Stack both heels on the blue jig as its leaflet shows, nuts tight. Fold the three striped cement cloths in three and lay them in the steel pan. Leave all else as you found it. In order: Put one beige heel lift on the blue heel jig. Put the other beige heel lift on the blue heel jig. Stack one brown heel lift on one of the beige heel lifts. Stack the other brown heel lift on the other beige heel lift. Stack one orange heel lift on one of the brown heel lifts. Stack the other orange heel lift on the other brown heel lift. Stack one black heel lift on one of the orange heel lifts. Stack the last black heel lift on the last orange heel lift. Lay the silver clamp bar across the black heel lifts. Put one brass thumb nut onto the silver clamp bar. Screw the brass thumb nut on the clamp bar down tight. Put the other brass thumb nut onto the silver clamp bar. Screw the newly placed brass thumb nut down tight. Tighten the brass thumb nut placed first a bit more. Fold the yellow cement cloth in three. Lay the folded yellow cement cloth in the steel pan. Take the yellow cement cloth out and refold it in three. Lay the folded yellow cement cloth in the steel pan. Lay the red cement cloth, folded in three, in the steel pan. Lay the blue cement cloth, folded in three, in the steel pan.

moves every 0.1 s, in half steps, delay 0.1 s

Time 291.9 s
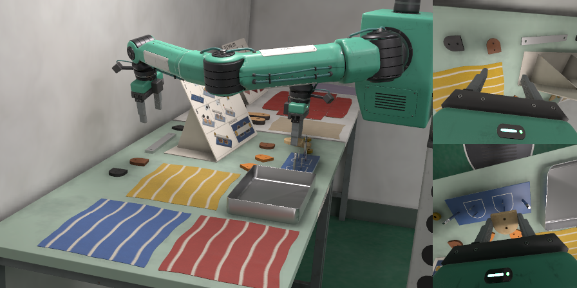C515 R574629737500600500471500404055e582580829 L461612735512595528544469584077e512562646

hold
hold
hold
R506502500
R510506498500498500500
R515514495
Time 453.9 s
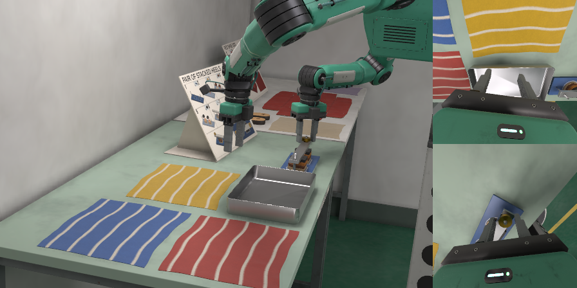C515 R587636773500600500583499555043e653578839 L522618675500600500546500589061e539522592

R501498501499410499500
R500498500499408501500e463466531
R501500501499410501500
R503498500499408499500
R501498499499408499500
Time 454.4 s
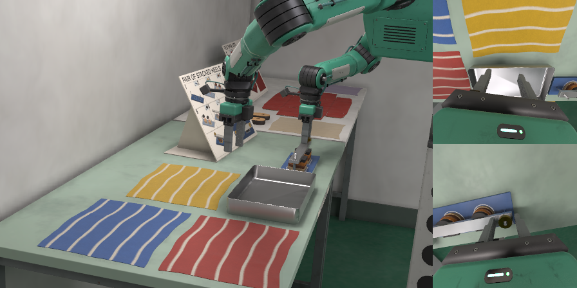C515 R588636773500600500522500598043e646571845 L522618675500600500546500589061e539523592

R500498500500410500500
R500498500500410500500
R503498500499408499500e461466518
R503498500499406499500
R500498500500408500500
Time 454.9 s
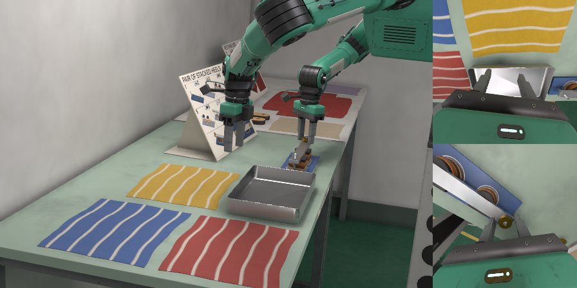C515 R588636773500600500434500575043e634561851 L522618675500600500546500589061e539523592

R501498499500408500500
R501498499499408499500
R503498500499410499500e462464508
R501498499500408500500
R501498499500408500500
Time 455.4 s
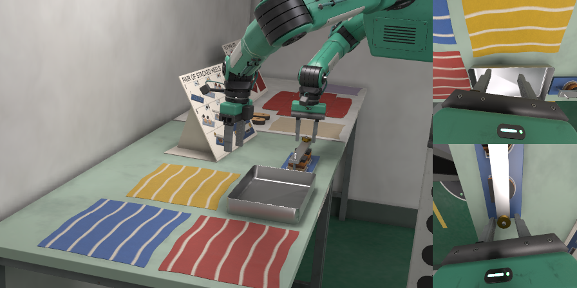C515 R588636773500600500400500507043e627555853 L522617675500600500546500589061e539523592

R503498500499410499500
R501498501499410499500
R500498500500408500500e456462500
R501498499500408500500
R501498499500408500500
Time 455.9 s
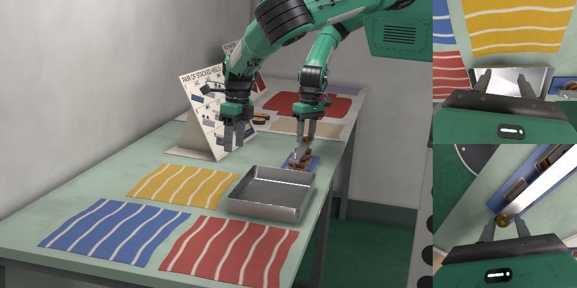C515 R587636773500600500436500423043e615543854 L522618675500600500546500589061e539523592

R501498499500408500500
R501498499500408500500
R503498500501410499500e452456487
R501498499500412500500
R500498500500426500500e469470490
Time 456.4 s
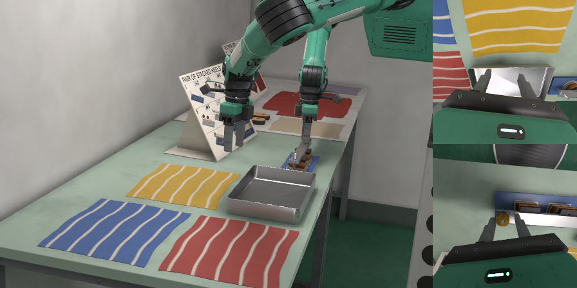C515 R588636773500600500507500400043e606535852 L522617675500600500546500589061e539523592

R501500501500446500500e496496499
R503498503500472500500
hold
hold
hold
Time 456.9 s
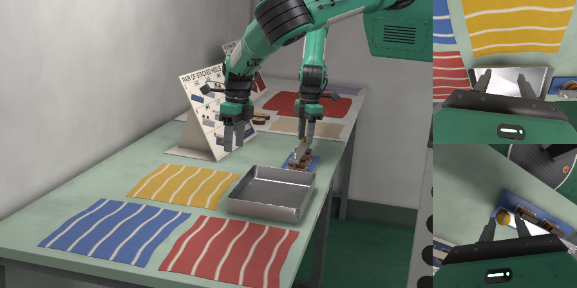C515 R588636773500600500539500408043e603532851 L522618675500600500546500589061e539522592

R503500500500500500495
R506500503
R507500504
R507500504
hold
hold
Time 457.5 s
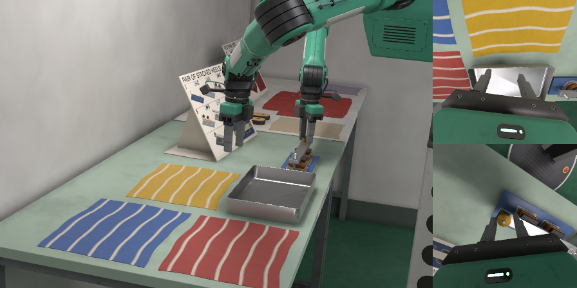C515 R588636773500600500539500408038e604532852 L522618675500600500546500589061e539523592

hold
R501500501500500500474
hold
hold
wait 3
R503498500500516500500
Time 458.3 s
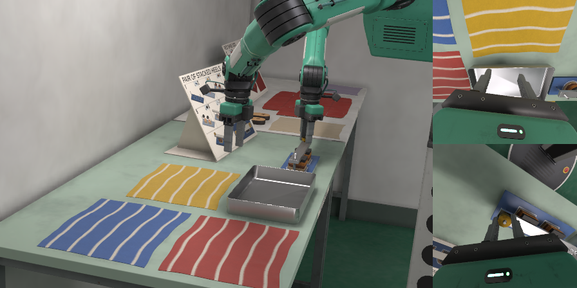C515 R588636774500600500539500408027e604532852 L522618675500600500546500589061e539523592

R503500500500534500500
R503500500500552500500
R503500500500566500500
R504500501500572500500
R504500501500574500500
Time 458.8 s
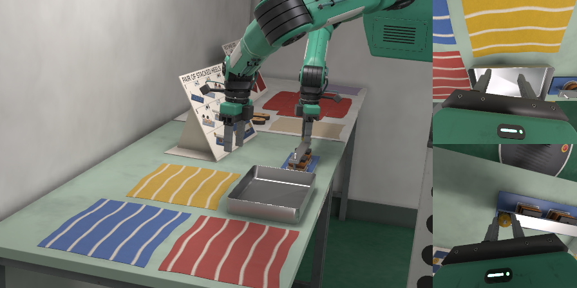C515 R588636773500600500504500400027e609537853 L522618675500600500546500589061e539523592

R506500500500574500500
R506500500500572500500
R506500500500572500500
R506500500500574500500
R506500500500574500500
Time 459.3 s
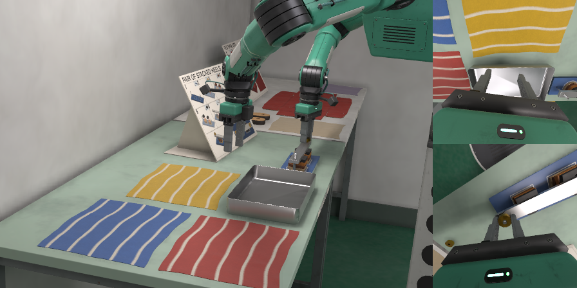C515 R588636773500600500435500424027e620547855 L522618675500600500546500589061e539522592

R506500500500574500500
R506500500500574500500
R506500500500570500500
R504500501500558500500
R504500501500542500500
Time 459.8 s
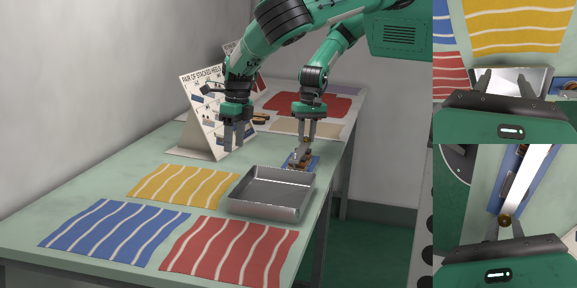C515 R588636773500600500402500481027e627554854 L522618674500600500546500589061e539522592

R503500500500522500500
hold
hold
R501500499500500500500
R500502494
hold
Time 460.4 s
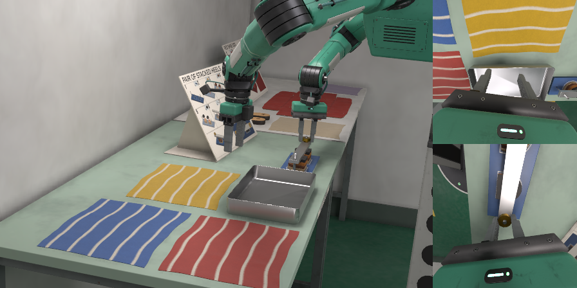C515 R588636773501600500400501495027e629555854 L522618675500600500546500589061e539523592

hold
hold
R500502494500514500500 L501498499
R501502496500532500500
R501502496499552501500
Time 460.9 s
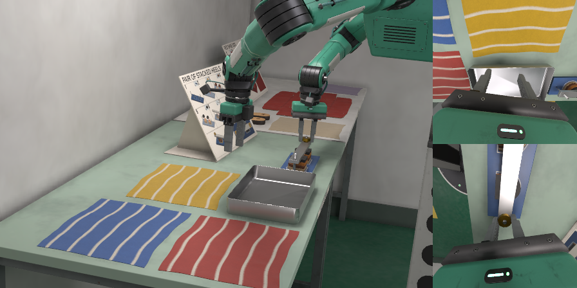C515 R588636773501600501400501502027e629555853 L522617675500600500546500589061e539523592

R500502497499564501500
R500502497500570503500
R500502497500572503500
R500502497500574503500
R500502497500574503500
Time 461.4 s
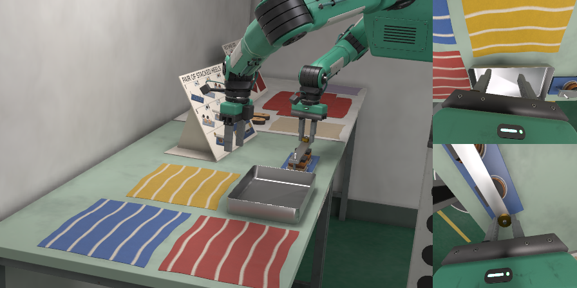C515 R588636773501600500419500559027e635561851 L522617675500600500546500589061e539522592

R500502497500572503500
R499502499501572501500
R499502499501572501500e519522485
R499502499500572503500
R500502500500572503500
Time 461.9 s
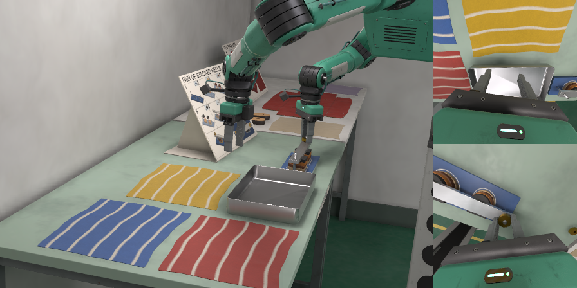C515 R588636773501600500473500596027e642567848 L522617675500600500546500589061e539522592

R500502500501572501500
R500502500501572501500
R500502500501572501500
R501502501501574501500
R500502503501570501500
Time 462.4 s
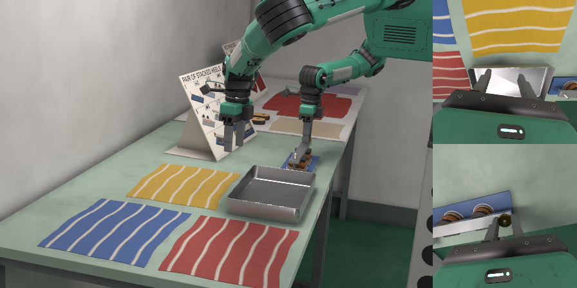C515 R588636773501600500545500590027e651575842 L522617674500600500546500589061e539522592

R500502503501558501500
R500502503501542501500
R502502504501524501500
hold
hold
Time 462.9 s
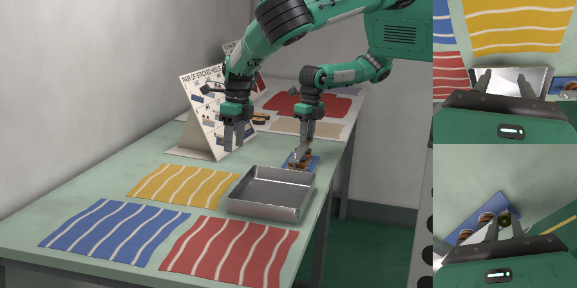C515 R588636773500600499571500570027e654578839 L522618674500600500546500589061e539522592

R501502501
R500502500
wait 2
R500502500
hold
R500502500501502501500
R500502500501510501500
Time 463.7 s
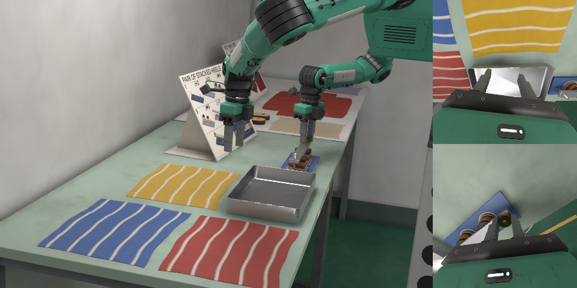C515 R588636773500600500571500570027e654578839 L522617675500600500546500589061e539522592

R500502500500522500500
R500502500500536500500
R500502500500546500500
R500502500501552501500
R501502499501554501500e514516480
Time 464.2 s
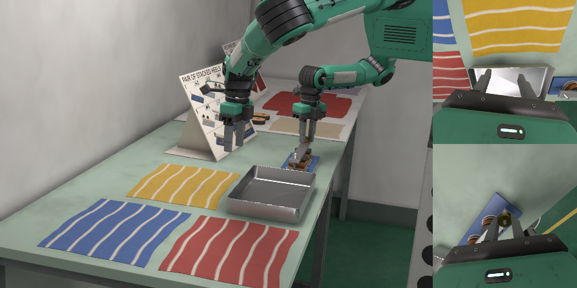C515 R588636772500600500586500551027e657581836 L522617674500600500546500589061e539522592

R503502500500552500500
R503502500500552500500
R503502500500554500500e515514478
R503502500500554500500e503506491
R503502500500552500500
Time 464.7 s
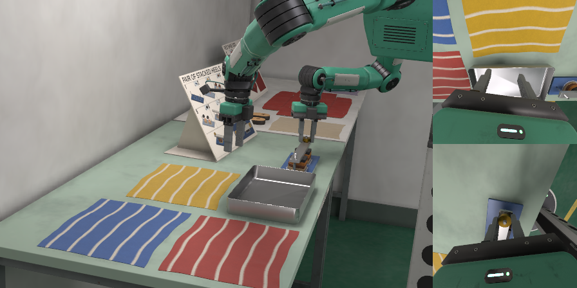C515 R588636772500600500600500504027e661585830 L522617674500600500546500589061e539522592

R503502500500550500500
R506502500500542500500
R506502500500530500500
R506502500500516500500
hold
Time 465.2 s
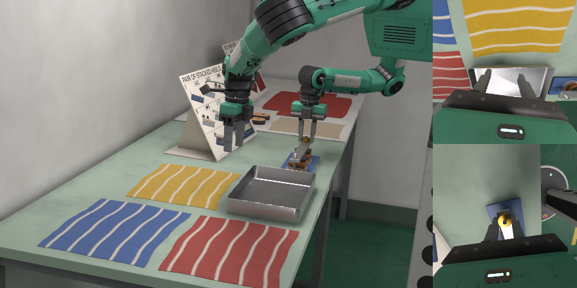C515 R587636772500600500593500464027e664588826 L522618674500600500546500589061e539522592

R506502500500502500500
hold
R506502500500500500516
R503500500
R501496499
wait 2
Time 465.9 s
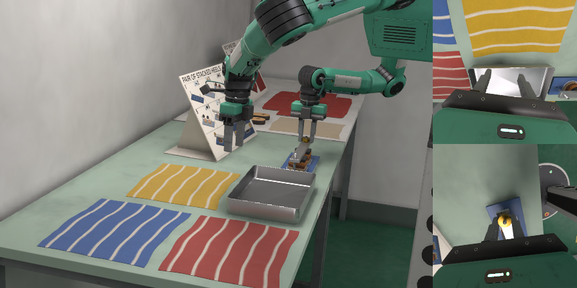C515 R587636773500600500592499462027e664588825 L522618674500600500546500589061e539523592

hold
hold
hold
hold
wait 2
R501498501501480501500e488490516
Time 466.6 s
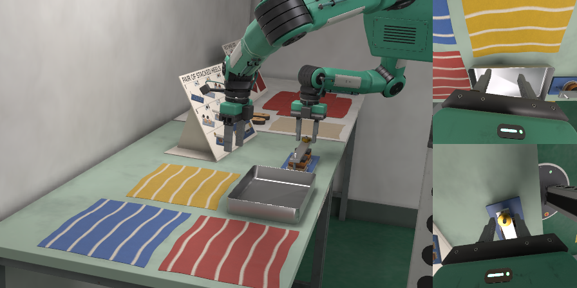C515 R587636772501600500593499462043e664588825 L522617674500600500546500589061e539523592

R501498501500458500500
R501500501500436500500
R501500501500418500500
R501498501500410500500
R503498500499408499500
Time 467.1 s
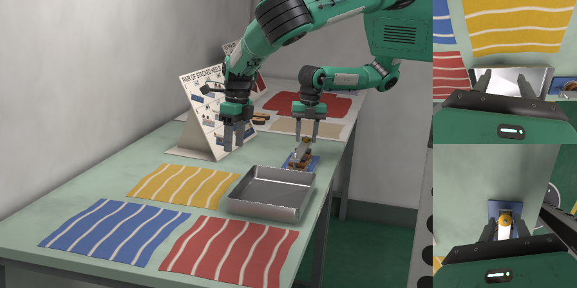C515 R587636772500600501599500515043e657582835 L522618674500600500546500589061e539522592

R503498500499410499500
R500498500499410499500e460466536
R500498500499408499500
R500498500499408499500
R503498500500408500500
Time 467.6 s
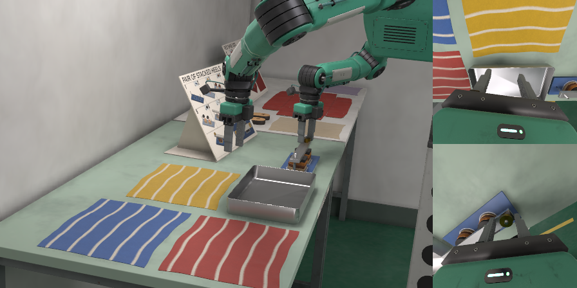C515 R587636772501600500554499584043e647573843 L522618674500600500546500589061e539522592

R503498500499408501500
R501498501497408500500
R500498500499408499500
R501498499500408500500e461466518
R503498500500408500500
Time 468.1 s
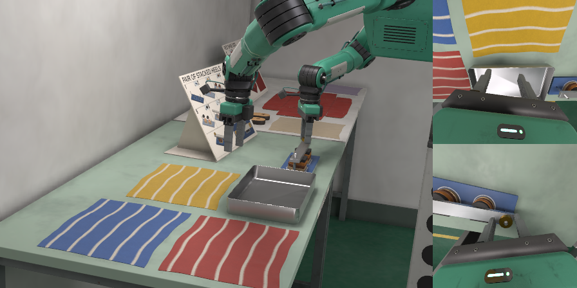C515 R587636772500600500480500598043e640567848 L522617674500600500546500589061e539522592

R501498501499408499500
R503498500499408499500
R500498500500408500500
R501498499500408500500
R500498500500408500500e458464510
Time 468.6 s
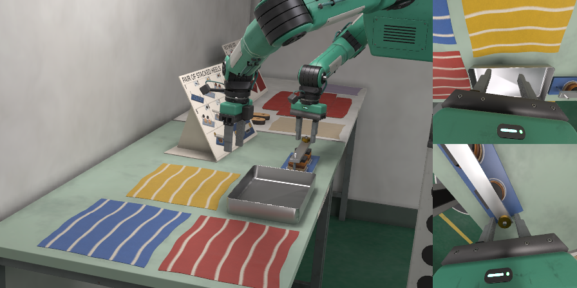C515 R587636772500600500413500549043e631558852 L522617675500600500546500589061e539522592

R501498499499408499500
R501498499499408499500
R503498500500408500500
R503498500500410500500
R501498499500408500500
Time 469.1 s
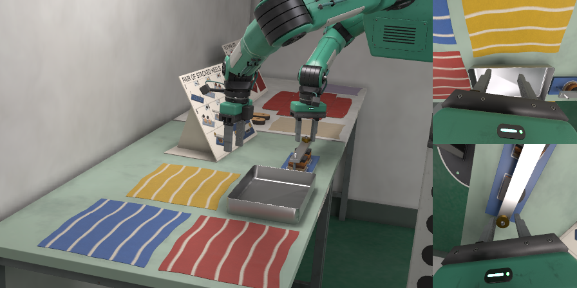C515 R587636772500600500406500465043e621550854 L522617674500600500546500589061e539523592

R500498500500408500500e456460497
R500498500500408500500
R500498500501408499500
R501498499501408499500
R503498500500410500500
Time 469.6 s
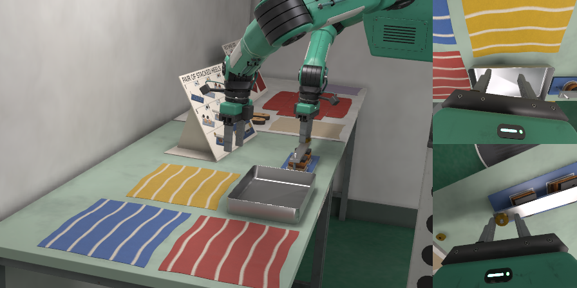C515 R587636772500600500466500406043e611540853 L522618674500600500546500589061e539522592

R501498499499412499500e454456487
R503498500500428500500e467470488
R501498501500448500500e494494497
R504498501500472500500
R504498501500490500500
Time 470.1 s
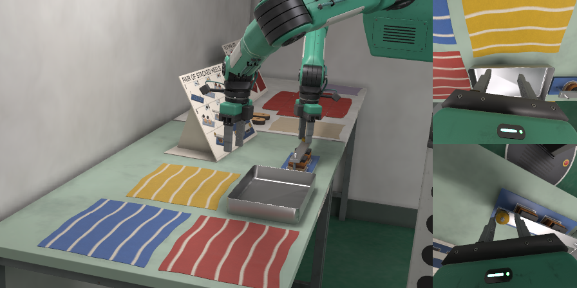C515 R587636772500600500537500407043e603533851 L522618674500600500546500589061e539522592

R503500500
hold
hold
R501498501
hold
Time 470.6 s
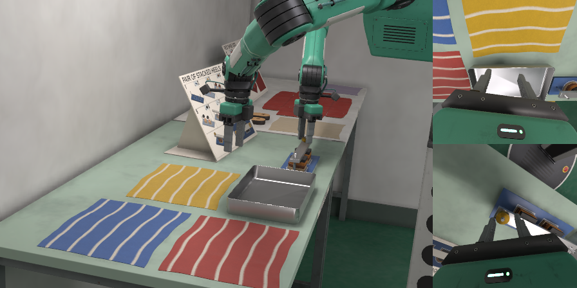C515 R587636772500600500539500408043e603533851 L522618674500600500546500589061e539522592

R504500504
R507502504
R507502504
R506502503
hold
hold
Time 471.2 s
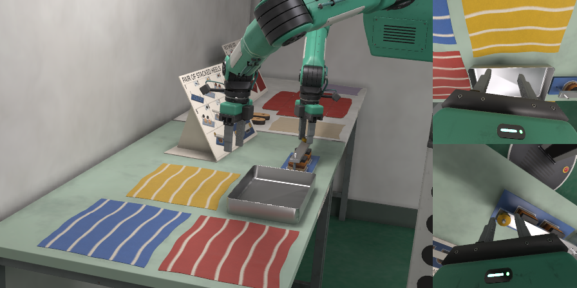C515 R588636773500600500539500408043e604533852 L522617674500600500546500589061e539522592

R501498501
hold
R501498501500510500500
R503498500500528500500
R503500500500550500500
R504500501500572500500
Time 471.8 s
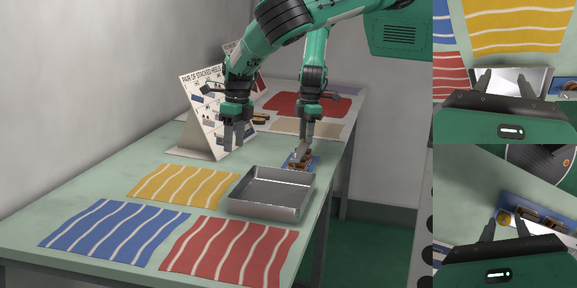C515 R588636773500600500525500403043e605534852 L522618674500600500546500589061e539522592

R503500503500586500500
R503500503500590500500
R503500503500590500500
R503500500501590501500
R503500500501590501500
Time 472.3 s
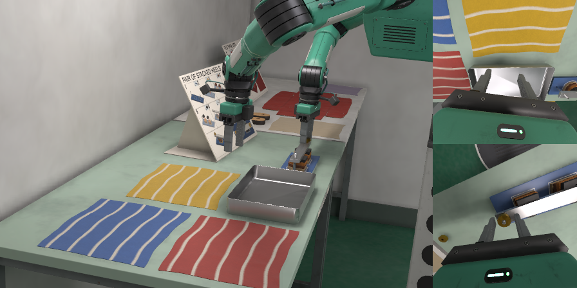C515 R588636773501600500448501415043e615543854 L522617674500600500546500589061e539522592

R503498500500590503500
R503500503499590501500
R504500501500588500500
R504500501501588501500
R503500500500590503500
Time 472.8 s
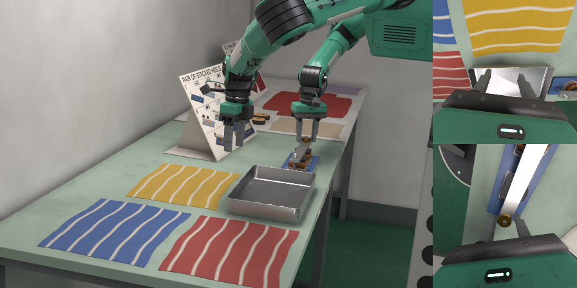C515 R588636773501600500401501489043e628555853 L522617675500600500546500589061e539522592

R501500501499582501500
R501498501500562500500
R501498501501538501500
R503500500501516501500
R503500500500504500500
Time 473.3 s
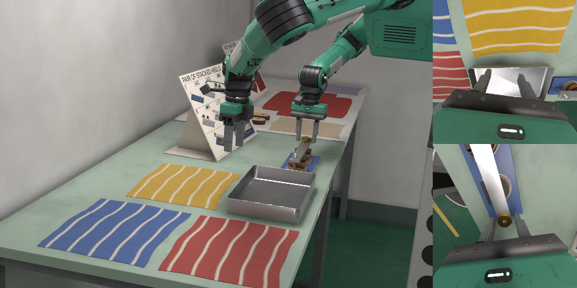C515 R588636773500600500407500538043e634559852 L522617674500600500546500589061e539522592

hold
hold
R503498500500500500469
hold
hold
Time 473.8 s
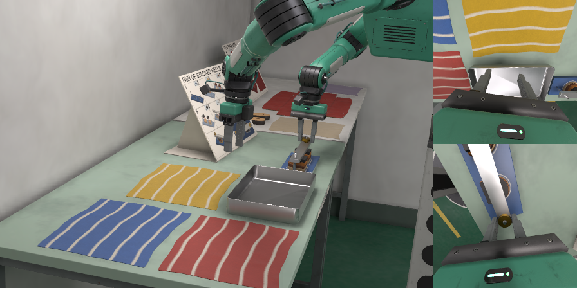C515 R588636773501600500408500538027e634559852 L522617675500600500546500589061e539522592

hold
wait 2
R500498500500482500500
R500498500500464500500
R500498500500446500500
R501498499500430500500
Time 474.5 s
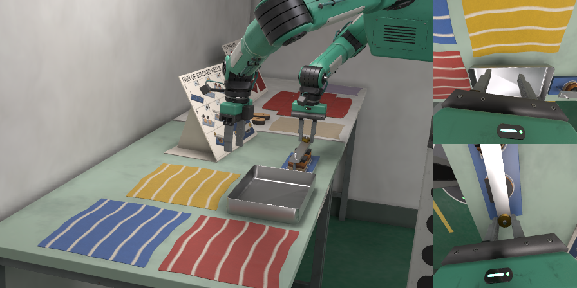C515 R588636773501600500401500515027e631557853 L522617675500600500546500589061e539522592

R501498499500422500500e465470508
R501498499500420500500
R501498499500422500500
R501498499500422500500
R501498499500420500500
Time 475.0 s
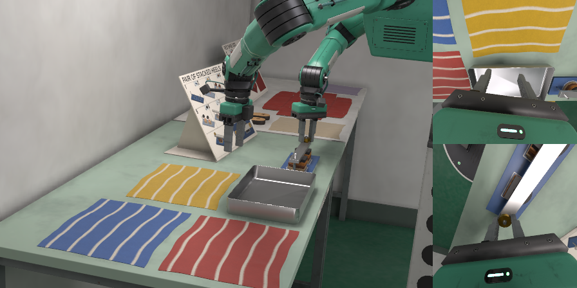C515 R588636773500600500413500451027e624551854 L522617675500600500546500589061e539522592

R500498497500420500500
R500498497500422500500e460466498
R500498497499422499500
R500498497500420500500
R500498497500422500500
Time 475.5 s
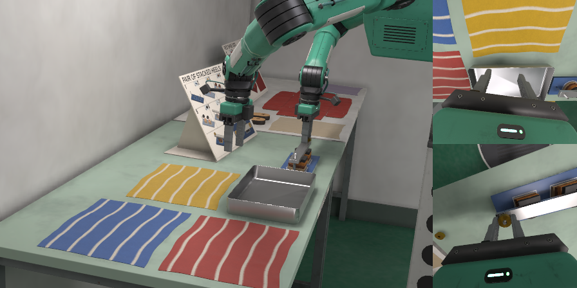C515 R588636773500600500468500405027e615543854 L522617675500600500546500589061e539522592

R500498497500420500500
R500498497500422500500
R500498497500438500500
R500498497500456500500
R500498497500476500500
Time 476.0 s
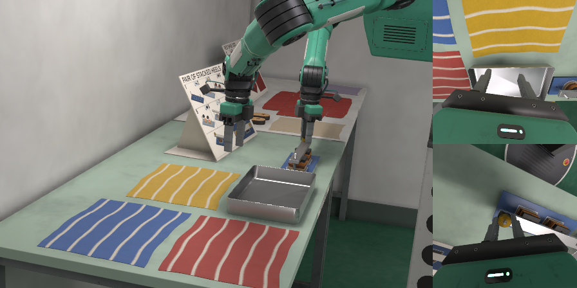C515 R588636774500600500532500405027e607535853 L522617675500600500546500589061e539522592

hold
hold
R500498497500500500516
hold
hold
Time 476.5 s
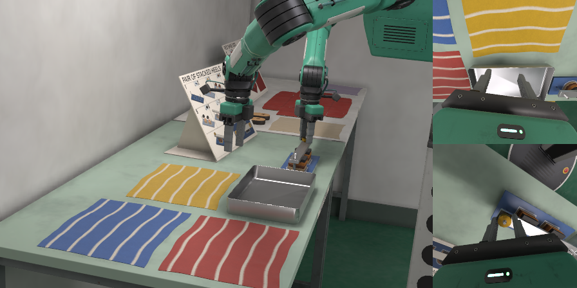C515 R588636773501600500539500408043e605534852 L522617674500600500546500589061e539522592

hold
hold
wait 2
R503494500
R501486501
R504472507
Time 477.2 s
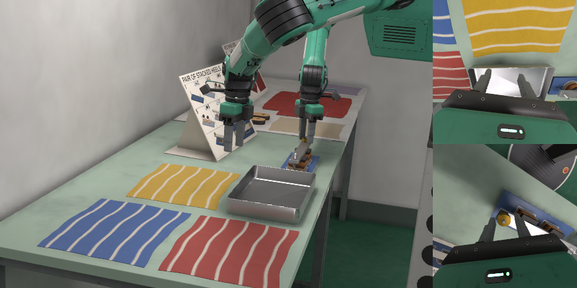C515 R588636773501600500539500408043e605534852 L522617674500600500546500589061e539522592

R506462514500502500500e506468517
R508458532500508500500e521460528
R511464549500514500500
R516478567500522500500
R518492583500530500500
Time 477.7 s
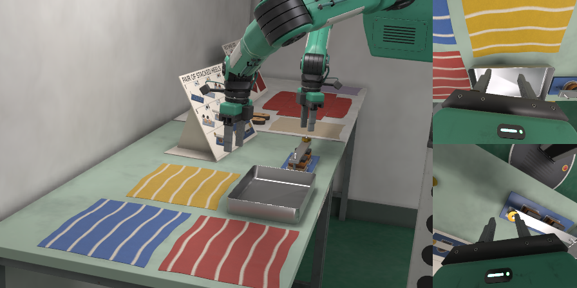C515 R590627781501600500532500405043e610526858 L522618674500600500546500589061e539523592

R521502589499532501500
R521506591500534503500e606496540
R521508591501534501500e606498534
R520508593500534500500e591488526
R518506591500534500500e576478519
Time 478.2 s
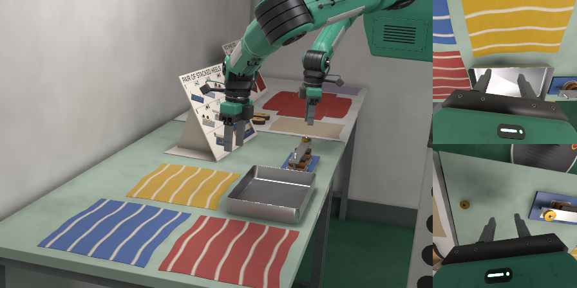C515 R595628807500600500499500400043e640521871 L522617675500600500546500589061e539522592

R518506589500534500500
R518510583500532500500
R516516579501530501503
R515526566501524501500
R510536553500520500500
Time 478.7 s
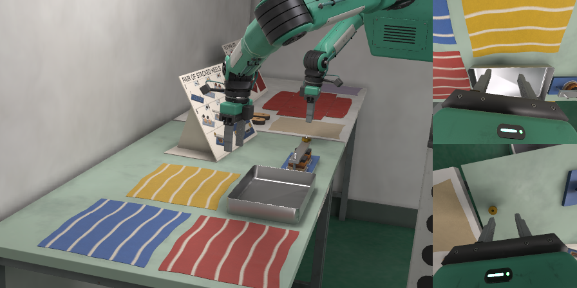C515 R599632829500600500471500404046e656518873 L522617675500600500546500589061e539522592

R507540539500516500500
R504540528501510501500
R503532517501506501500
R503520511500504500500
R503508506
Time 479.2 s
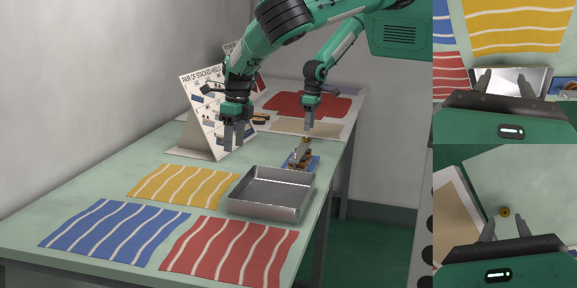C515 R600642836500600500462500407046e656520873 L522617675500600500546500589061e539522592

hold
hold
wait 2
R500504497500496500497
R500510497500492500495
R500516497501486501500
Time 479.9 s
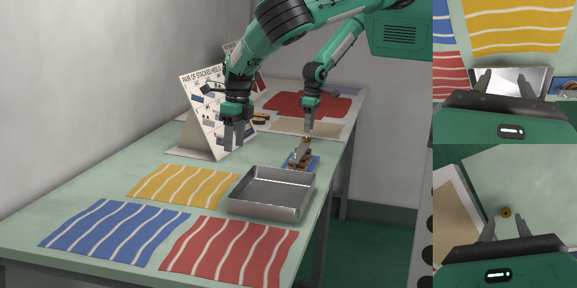C515 R600643836500600500464500407041e655521873 L522617675500600500546500589061e539522592

R500522497501482501500
R500526497500484500500e476510496
R500526497500488500500e472510495
R500524497500492500500
R504520498
